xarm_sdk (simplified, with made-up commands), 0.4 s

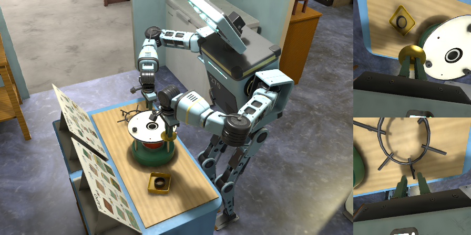R 393 -257 83, 0 0 -100, 0 -100 0, 28. L 465 147 253, 0 0 -100, 1 -100 0, 14. Base. Camera 937 1118 1247, -36 -68 -64, -89 45 2
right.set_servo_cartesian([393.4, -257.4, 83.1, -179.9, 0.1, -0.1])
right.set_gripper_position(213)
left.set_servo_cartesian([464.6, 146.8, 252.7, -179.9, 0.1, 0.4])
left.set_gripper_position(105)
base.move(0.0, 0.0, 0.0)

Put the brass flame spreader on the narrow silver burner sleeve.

right.set_servo_cartesian([393.5, -257.4, 83.1, -179.8, 0.0, -0.1])
left.set_servo_cartesian([475.8, 47.5, 260.2, -179.9, 0.0, 0.4])
left.set_gripper_position(0)
